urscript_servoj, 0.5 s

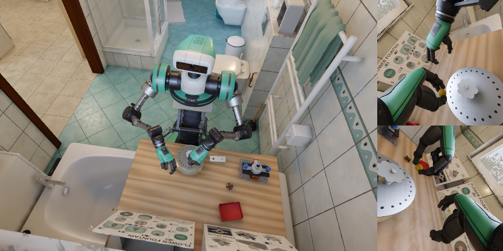R joints 50 35 -36 115 44 -71 -4, 560 -76 132, 34 -2 -94, 62 76 21, 60, tips 15 9 124, 24 84 125, 7 84 126, -10 40 66, -22 39 60. L joints 53 27 -30 113 55 -93 1, 505 70 151, 1 0 -100, -66 75 0, 15, tips 15 -32 124, 23 -61 125, 6 -62 125, -10 -42 56, -22 -42 51. Torso joints 206. Base. Camera 1046 75 1220, -59 -6 -81, -14 99 3
servoj([0.8790, 0.6092, -0.6351, 1.9991, 0.7621, -1.2344, -0.0733]) # right
rq_move(96) # right
set_thumb([0.015, 0.009, 0.124]) # right
set_index([0.024, 0.084, 0.125]) # right
set_middle([0.007, 0.084, 0.126]) # right
set_ring([-0.010, 0.040, 0.066]) # right
set_little([-0.022, 0.039, 0.060]) # right
servoj([0.9273, 0.4783, -0.5170, 1.9714, 0.9590, -1.6280, 0.0121]) # left
rq_move(215) # left
set_thumb([0.015, -0.032, 0.124]) # left
set_index([0.023, -0.061, 0.125]) # left
set_middle([0.006, -0.062, 0.125]) # left
set_ring([-0.010, -0.042, 0.056]) # left
set_little([-0.022, -0.042, 0.051]) # left
set_torso([0.206])
set_base([0.000, 0.000, 0.0000])

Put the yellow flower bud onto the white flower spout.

rq_move(95) # right
set_index([0.024, 0.085, 0.125]) # right
set_little([-0.021, 0.039, 0.060]) # right
servoj([0.8837, 0.4619, -0.5504, 2.1034, 1.0074, -1.6642, 0.0308]) # left
rq_move(254) # left
set_thumb([0.016, -0.040, 0.122]) # left
set_index([0.023, -0.058, 0.124]) # left
set_middle([0.006, -0.058, 0.124]) # left
set_ring([-0.011, -0.042, 0.056]) # left
set_little([-0.021, -0.041, 0.051]) # left
